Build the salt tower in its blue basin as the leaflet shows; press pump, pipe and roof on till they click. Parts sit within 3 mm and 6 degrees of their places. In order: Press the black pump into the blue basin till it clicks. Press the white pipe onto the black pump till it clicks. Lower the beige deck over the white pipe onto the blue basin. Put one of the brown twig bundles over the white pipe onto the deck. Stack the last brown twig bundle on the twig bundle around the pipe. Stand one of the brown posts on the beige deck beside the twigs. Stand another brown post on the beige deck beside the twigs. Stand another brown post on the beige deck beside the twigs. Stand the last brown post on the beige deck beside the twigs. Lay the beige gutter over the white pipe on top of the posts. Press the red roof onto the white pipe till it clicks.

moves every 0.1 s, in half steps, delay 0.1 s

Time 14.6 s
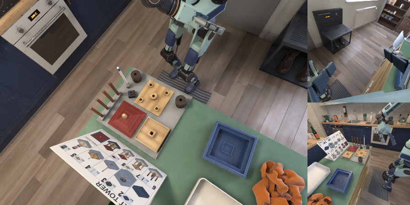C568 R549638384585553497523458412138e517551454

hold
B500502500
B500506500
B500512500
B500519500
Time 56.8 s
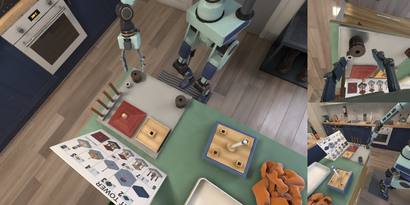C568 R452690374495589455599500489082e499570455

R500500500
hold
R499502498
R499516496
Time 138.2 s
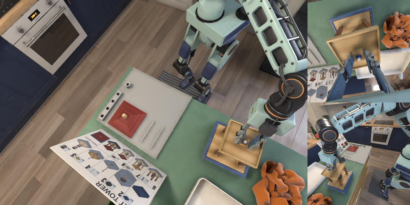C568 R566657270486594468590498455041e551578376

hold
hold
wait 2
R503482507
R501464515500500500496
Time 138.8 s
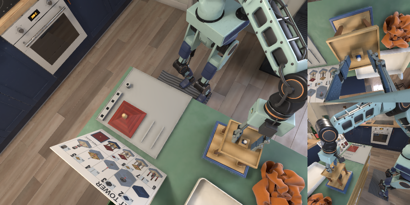C568 R566657270486594468590498456055e551578375

R480450527
R452452536500502500500
R426476535
R410502533500502500500
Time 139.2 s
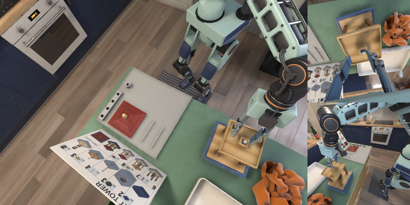C568 R562648275486594468589498455051e548572382

R402516529
R404516528502504499500e455488528
R405516530e456492525
R403516531
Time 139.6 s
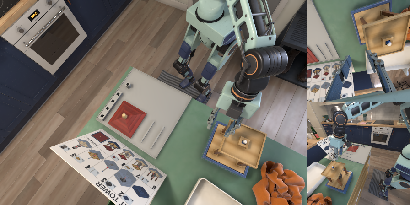C568 R542650282485594468589498454051e539567389

R403516531501502502500
R402516529
R404518528500502500500
R403518531500504500500
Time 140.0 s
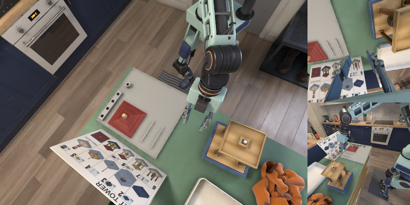C568 R520653288484594469588499452051e531566395

R405520530
R404522528
R406526530500502500500
R408528529
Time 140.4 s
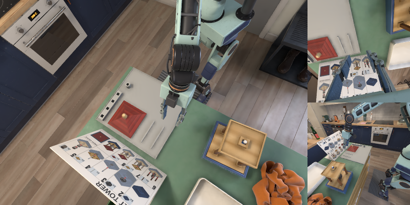C568 R499658294484594469587499451051e524566399

R408532529500502500500
R408532527e455520511
R406536530501504502500e453524512
R408540529
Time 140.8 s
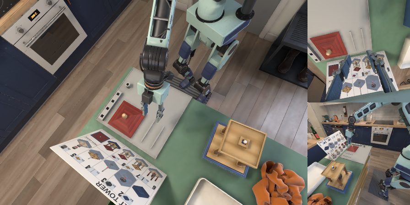C568 R479664300484594469587499450051e515570402

R412542527498502501500
R412546527498502501500
R414546527
R418548525500502500500
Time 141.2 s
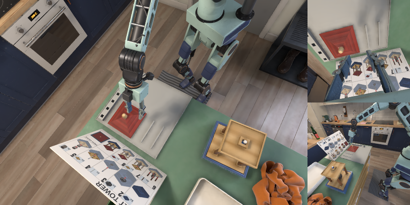C568 R459673306482593469585499448051e504576403

R431542520
R448532516501502502500
R464522512
R476516509
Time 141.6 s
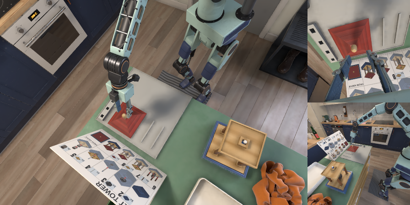C568 R444682311482594469585499447051e496584404

R487508505
hold
hold
hold
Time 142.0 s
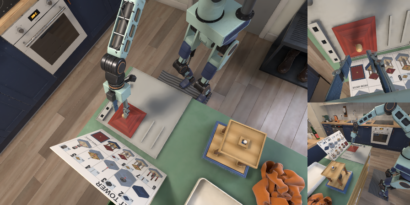C568 R440684312482593470585499447051e495586404

hold
R500514496
R502530493498502501500
R501540491
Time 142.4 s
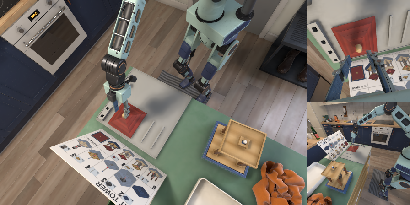C568 R440686312481593470585500447051e494586403

R502538493
R498530494
R499522496
R501514497
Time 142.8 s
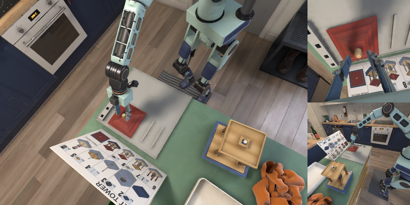C568 R440694310481593469584500446051e493590401

R502510499
hold
hold
R500500500500502500460
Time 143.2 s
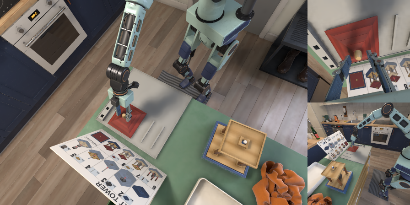C568 R440696310481593469584499446051e493591400

R499500498500502500460
R499500498500500500460
R500500500500498500460
R501500502500500500468
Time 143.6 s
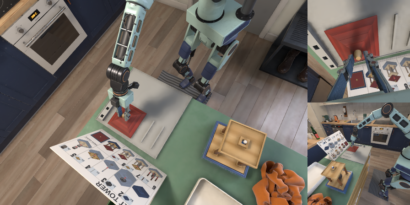C568 R440696310481593469584499446025e493591400

hold
hold
hold
R500478500
R502454499
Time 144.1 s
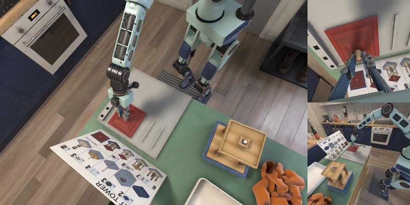C568 R441696310481593469584499445021e493591400

R511426496
R524410491
R547414484502498499500e530458510
R570426477
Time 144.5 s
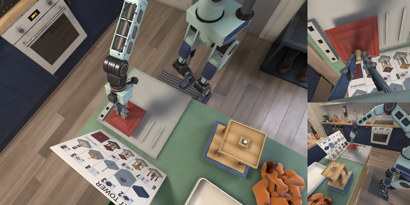C568 R443681309481593469584499446021e497584402

R582442473500498500500
R587448471
R589452470499498498500
R589452470
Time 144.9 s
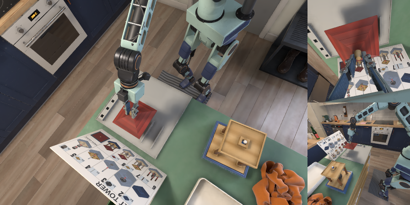C568 R460667304481593469585500447021e506575402

R591452469502496499500
R589452470
R591452469500498500500
R589452470
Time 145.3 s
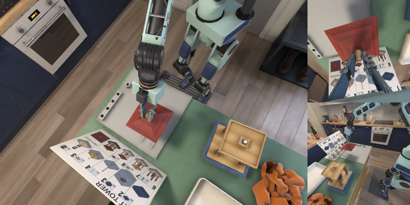C568 R480657297482593469586499449021e516569401

R589452470500498500500
R591450469
R591454469499498498500
R591456469499498498500
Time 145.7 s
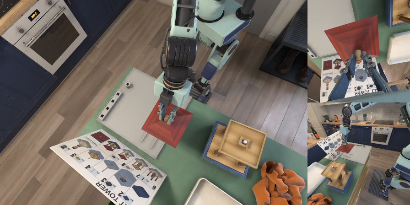C568 R500646291482593469586499449021e526566398

R593460469500496500500e529502480
R597462467e530506478
R595468468500498500500
R595470468
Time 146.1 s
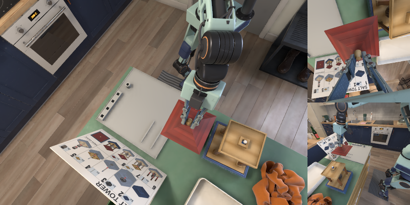C568 R520638284483593468587499451021e533566394

R597474467500498500500
R598478466500496500500
R600480466
R599484468498498501500
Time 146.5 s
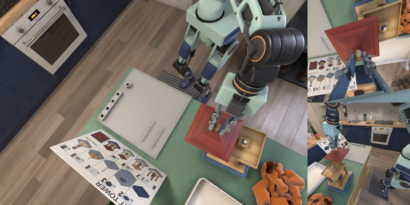C568 R542632278484594468588499453021e541569387

R594490470498498501500
R584498472
R557514480499498498500
R530526489
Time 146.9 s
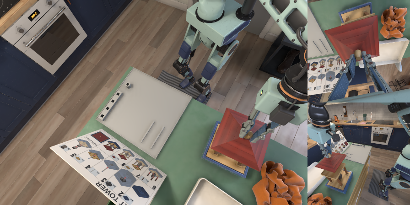C568 R562629271484593468589499454021e552575378

R507524497
R502520499
R500510500
hold
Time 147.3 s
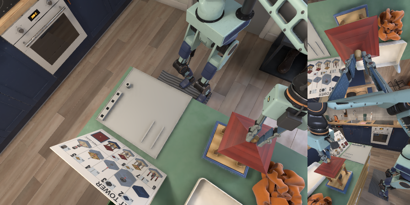C568 R566634270485593468589498454021e553577377

hold
R498504501500498500500
R498510501
R500512500
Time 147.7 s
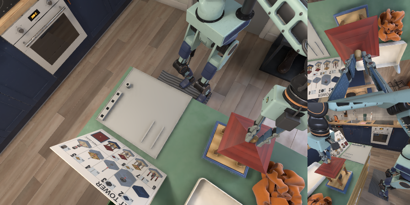C568 R566636270485593468589498455021e553577377

R500514500
R500514500
R498512501
R498512501
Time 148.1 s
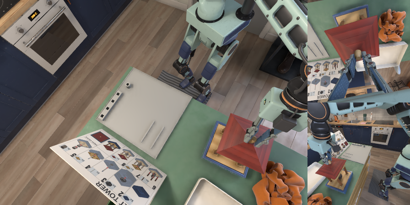C568 R566639270485593468589498455021e553576377

R500512500
R500512500
R500512500
R500510500
